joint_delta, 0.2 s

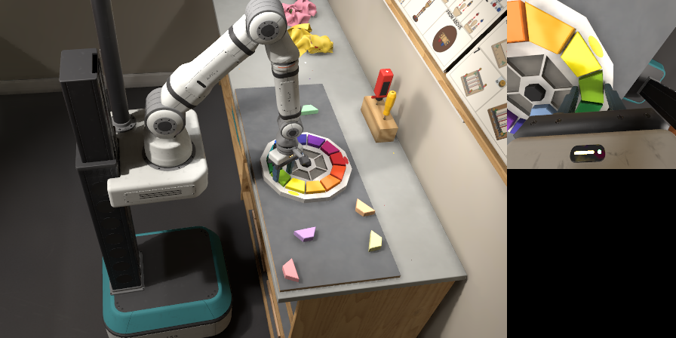R joints 6 36 133 -3 10 59, 428 -43 53, -1 -1 -100, -88 -47 1, 50. Torso joints 524. Base. Camera 26 -1119 1311, 18 65 -74, 98 -20 6

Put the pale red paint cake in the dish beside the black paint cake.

R516472504507524487500 B500500500
